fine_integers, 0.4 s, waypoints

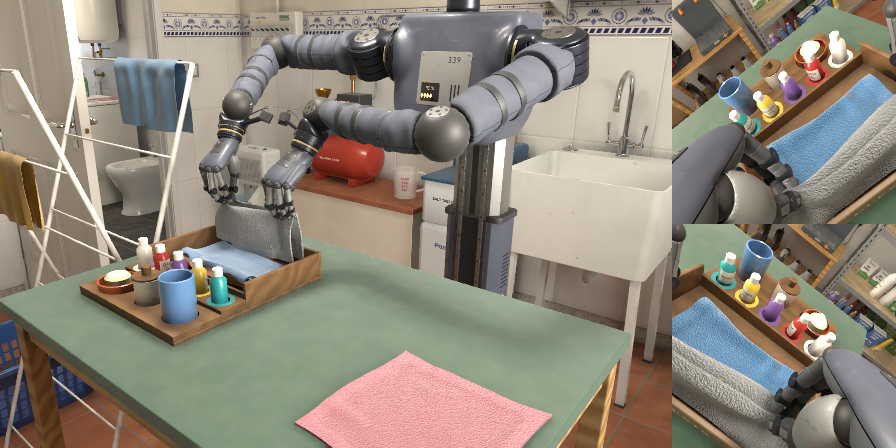R 410 -385 146, -11 10 -99, 99 11 -10, 0, tips 16 40 124, 22 54 126, 4 56 126, -12 50 119, -28 49 110. L 412 -212 146, -12 -10 -99, -99 13 11, 1, tips 17 -40 124, 21 -56 127, 5 -55 125, -13 -47 122, -28 -49 109. Base. Camera 1237 634 507, -73 -61 -32, -64 77 -1
40966,-38463,14579,-20020,-22168,-16,0,1581,4040,12367,2150,5383,12604,386,5577,12614,-1193,5025,11944,-2803,4890,10954,41222,-21187,14617,19746,-22420,-92,53,1735,-3960,12375,2091,-5564,12654,542,-5462,12547,-1301,-4733,12186,-2807,-4890,10938,0,0,0

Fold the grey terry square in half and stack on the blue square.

40920,-38411,14422,-20010,-22169,27,0,1982,7527,10459,1909,3080,11495,475,4390,11975,-1193,5009,11936,-2795,4938,10956,41155,-21180,14455,19743,-22418,-98,0,2026,-7475,10463,1925,-3271,11547,486,-4352,11952,-1300,-4725,12185,-2793,-4932,10938,-1,-2,2
